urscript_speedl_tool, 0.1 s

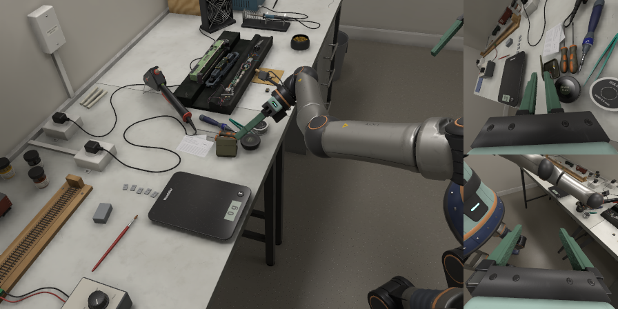R 483 532 863, -70 52 -49, -57 1 82, 80. L -28 736 863, -79 55 -29, 13 60 79, 14. Camera 796, -5 68 73, 100 7 0

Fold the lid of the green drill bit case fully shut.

speedl(in_tool([-0.001, 0.000, -0.001, 0.00, 0.00, 0.00]), a=5) # right
rq_move(0) # right
speedl(in_tool([0.013, -0.067, 0.022, -0.68, 0.03, -0.73]), a=5) # left
rq_move(211) # left
